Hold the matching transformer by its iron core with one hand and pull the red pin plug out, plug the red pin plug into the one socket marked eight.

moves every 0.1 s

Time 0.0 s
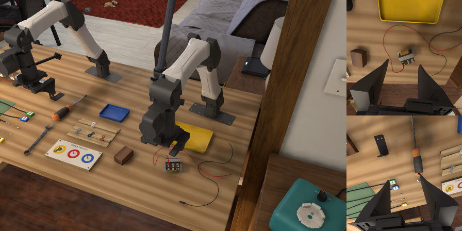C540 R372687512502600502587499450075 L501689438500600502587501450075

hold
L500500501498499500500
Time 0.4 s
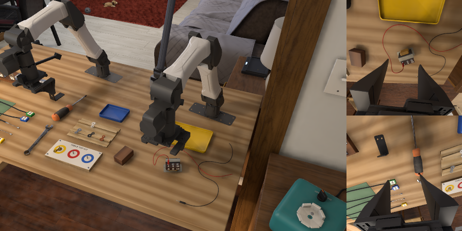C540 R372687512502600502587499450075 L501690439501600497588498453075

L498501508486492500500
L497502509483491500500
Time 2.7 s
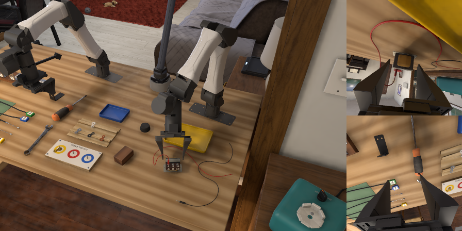C540 R372687512502600502587499450075 L502707437501573431600501502068

L500511488
L500506493
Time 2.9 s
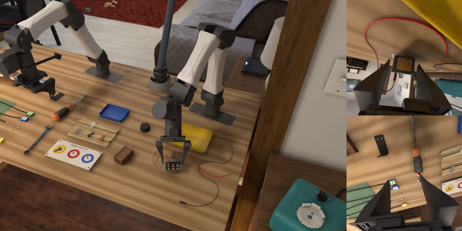C540 R372687512502600502587499450075 L502710434500573431600501502068

hold
hold
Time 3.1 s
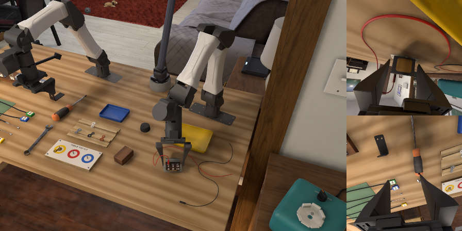C540 R372687512502600502587499450075 L502710434501573431600501502068

L500501500501500500460
L500502500501500500460
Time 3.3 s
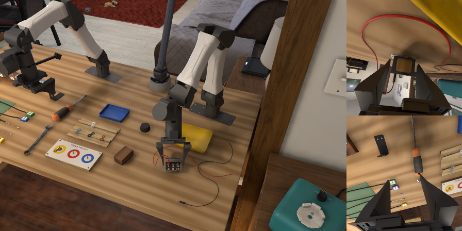C540 R372687512502600502587499450075 L502710434501573431600501502055

L499501499500501500460
L500501499500501500490
L500501499500500500490
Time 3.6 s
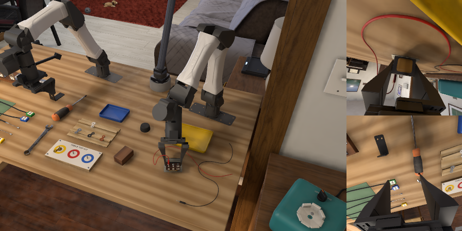C540 R372687512502600502587499450075 L502710434500573431600501501051

L500502500500500500490
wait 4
R506501495499502498500 L496488493497500501500
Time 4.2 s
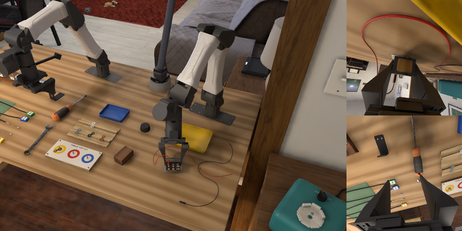C540 R372687511502600502587499450075 L501710434500573431600501501051

R513502490498505497500 L491474487495501502500
R520502483497509494500 L486458484493503504500
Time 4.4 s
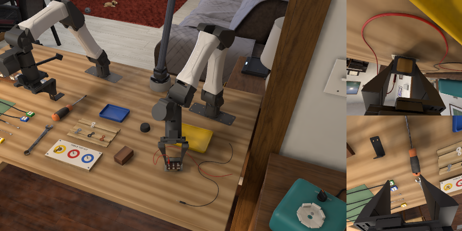C540 R375687509505600500584496446075 L501708434501574433600499500051

R527503477496511492500 L479445483491507506500
R531503475496512491500 L475442487490512506500
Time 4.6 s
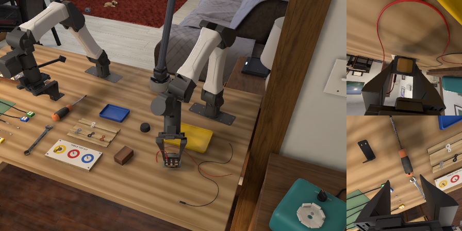C540 R381688505511599497579490440075 L499702434496574433600500494051

R534502476496512491500 L473448494491516504500
R534501476497512490500 L474459500493518503500
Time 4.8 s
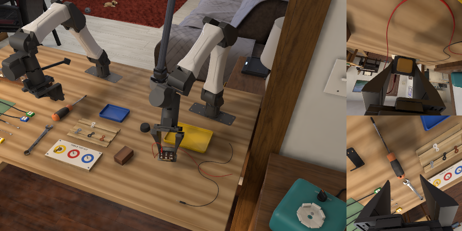C540 R388688500516598493573483434075 L495696435488574434598499482051

R534500476498512490500 L476466503494519503500
R534499477499511489500 L477470503493518503500
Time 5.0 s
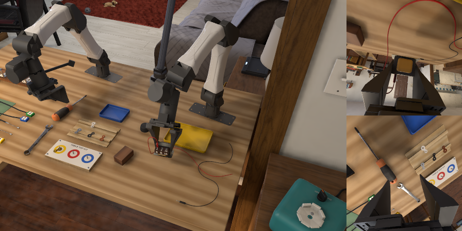C540 R394688496523597491566478428075 L492694439480575437595499468051

R534498478499511489500 L476471502492518503500
R534497479499511489500 L474472502492519504500
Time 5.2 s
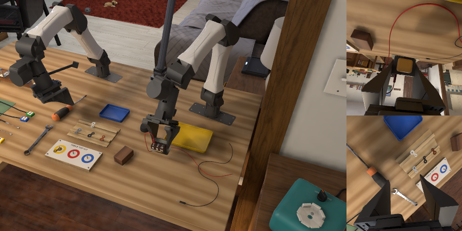C540 R401687492530595488558472424075 L489693441474576440590497456051

R534496481500511489460 L474473501492519505500
R534496483502510488460 L475473502492519505500
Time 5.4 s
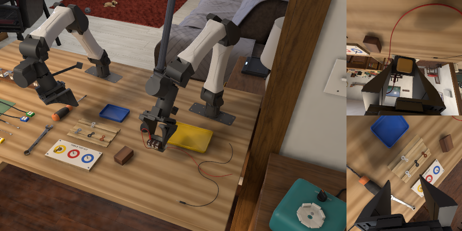C540 R408686488536592486550468420062 L486692444466576445583497445051

R534497485503510488460 L476474502491519505500
R534496485504510488475 L476475503491519505500
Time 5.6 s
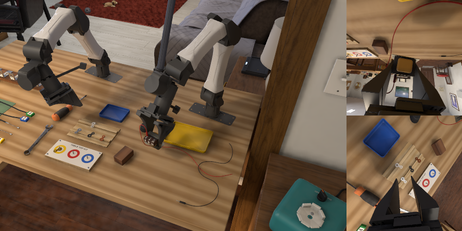C540 R414685485542589485542466416026 L484691447460576449575495434051

R534495485504509488500 L475477503491519505500
R533495486505509488500 L475478504492519505500
